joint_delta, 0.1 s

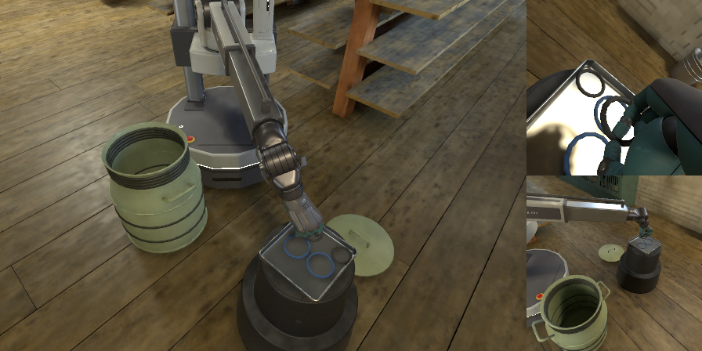R joints -13 84 303 19 -59 -39, 863 245 475, -7 -8 -99, 70 71 -11, 0, tips 18 38 104, 19 55 103, 7 33 70, -8 29 64, -17 31 57. Torso joints 265. Camera 1348 95 1181, -70 5 -71, 4 100 3

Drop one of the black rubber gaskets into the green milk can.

R516499483534501494500t501504498i501495497m500500500r500500498l501500501
